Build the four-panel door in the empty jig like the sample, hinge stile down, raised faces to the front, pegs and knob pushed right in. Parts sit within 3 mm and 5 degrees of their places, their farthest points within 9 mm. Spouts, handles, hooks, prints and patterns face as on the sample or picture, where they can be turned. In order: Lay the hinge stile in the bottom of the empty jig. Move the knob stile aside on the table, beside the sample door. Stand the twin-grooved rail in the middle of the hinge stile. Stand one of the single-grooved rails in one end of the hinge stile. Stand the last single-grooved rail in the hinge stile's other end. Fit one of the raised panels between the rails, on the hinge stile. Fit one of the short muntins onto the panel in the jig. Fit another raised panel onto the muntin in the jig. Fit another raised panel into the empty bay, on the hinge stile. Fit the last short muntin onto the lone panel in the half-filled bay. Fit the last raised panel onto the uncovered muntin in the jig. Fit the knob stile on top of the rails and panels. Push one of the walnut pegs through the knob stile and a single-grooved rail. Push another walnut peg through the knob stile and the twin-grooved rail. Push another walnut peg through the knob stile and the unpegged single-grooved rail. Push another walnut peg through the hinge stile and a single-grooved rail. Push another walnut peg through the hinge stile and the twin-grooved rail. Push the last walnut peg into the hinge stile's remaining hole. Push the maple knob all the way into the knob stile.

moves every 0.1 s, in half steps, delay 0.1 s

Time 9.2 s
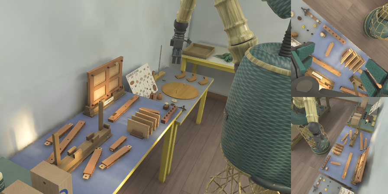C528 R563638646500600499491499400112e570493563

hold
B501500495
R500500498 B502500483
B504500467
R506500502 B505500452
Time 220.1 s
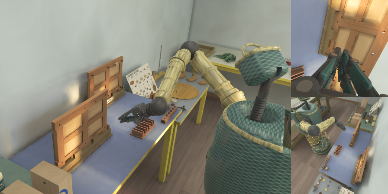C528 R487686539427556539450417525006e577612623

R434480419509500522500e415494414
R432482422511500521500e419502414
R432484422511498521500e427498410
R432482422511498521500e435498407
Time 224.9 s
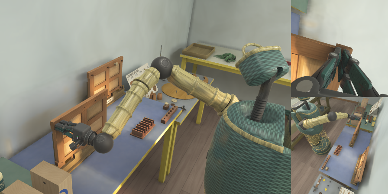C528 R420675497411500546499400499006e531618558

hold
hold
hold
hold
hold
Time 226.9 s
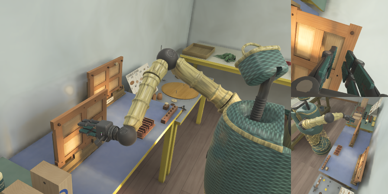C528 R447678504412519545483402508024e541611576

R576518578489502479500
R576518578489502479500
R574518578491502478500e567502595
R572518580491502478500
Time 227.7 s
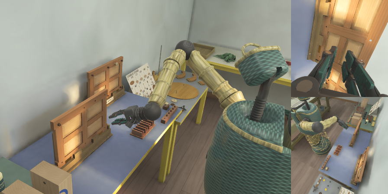C528 R480685538423550539455414522024e571610616

R569520582489502479500e598522581
R567520583489500479500e604522575
R567520583491500478500e608524568
R567520583491500480500
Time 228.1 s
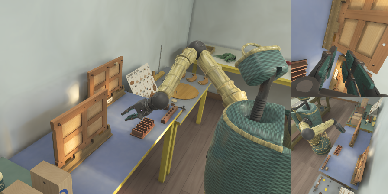C528 R495689556432565535442424529024e593614634

R567522585489502481500
R567522585489502479500
R565522583489500479500e613540544
R562524581491500478500e606544538
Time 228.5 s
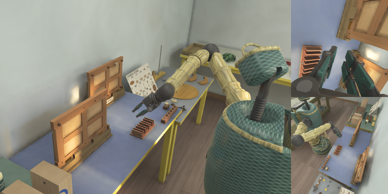C528 R510694574443576529432436535024e618620647

R563524583491500478500e606546532
R563524583491502478500
R565524583489502481500
R563526583489500481500
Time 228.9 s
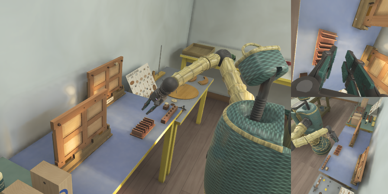C528 R524699593455587523423450539024e642631654

R561528583491500478500
R561528583491500478500
R560530581491502478500
R560532581491502478500e562548501
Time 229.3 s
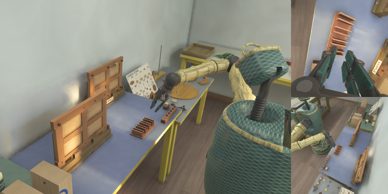C528 R537705611469594515416465542024e662641656

R558536581491500480500e554550497
R556540581491500480500
R556546579491500478500
R552550573493500478500
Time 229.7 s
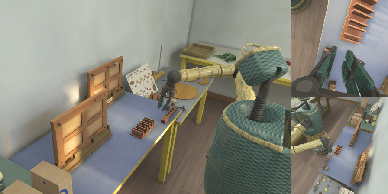C528 R550713629483598508412481545024e676652656

R543556562493500480500
R533556548493502482500
R519544527497502488500
R507526510500500494500
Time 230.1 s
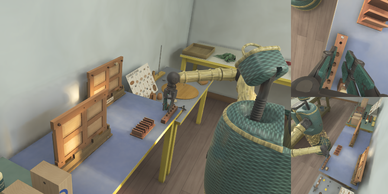C528 R560725643497600500411497545024e681657655

hold
hold
R500500498
hold
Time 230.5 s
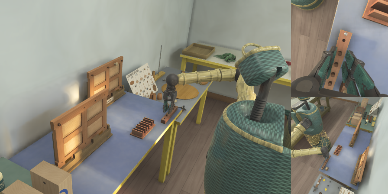C528 R561729644500600500411500545024e680657655

hold
hold
R498498500
R496498500
hold
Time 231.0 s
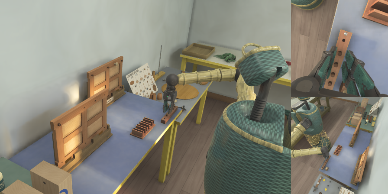C528 R561729644500600500411500545024e680657655

R500498498
hold
hold
R498504498
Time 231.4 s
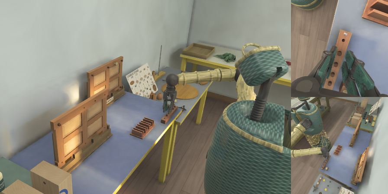C528 R561729644500600500411500545024e680657655

R498510498
R500520500
R502528500
R500528498
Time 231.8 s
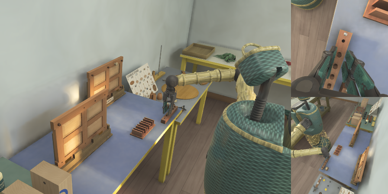C528 R561732644500600500411500545024e679657655

R500522498
R500514498
R500508500
hold
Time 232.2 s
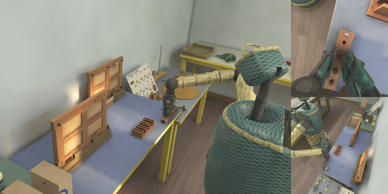C528 R561737644500600500411500545024e679658656

hold
R500498498
hold
R500498498500500500476
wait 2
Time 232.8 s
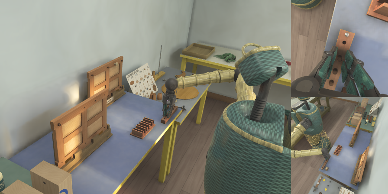C528 R561737644500600500411500545014e679658656

hold
hold
hold
R500496500
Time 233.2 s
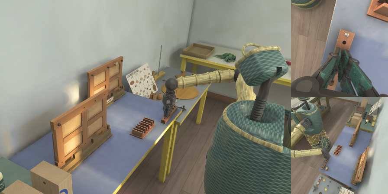C528 R561737644500600500411500545006e679658656

R500488500
R500472498
R498458496
R493440490502500504500
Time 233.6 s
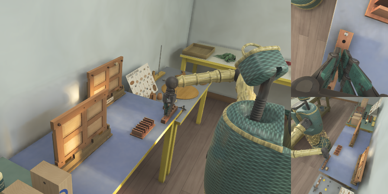C528 R561733644500600500411500545006e679658656

R485430479507500512500
R472428459509500518500
R457432440511500521500
R446440429513500523500
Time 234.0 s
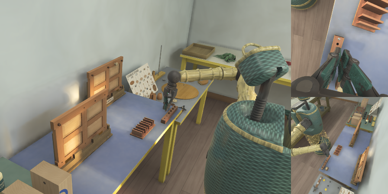C528 R556718638490599505412488545006e681656655

R444448425513500525500e468476504
R442454421511500525500e462476506
R440460421511498525500e452466505
R438464419511498525500
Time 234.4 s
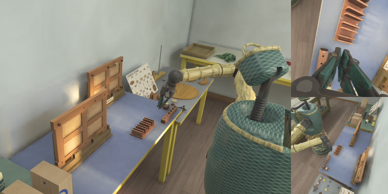C528 R544707622472595515416468543006e674650656

R437464417511500527500
R438466419513500525500
R438468419513500525500
R436470419511500525500e411456493
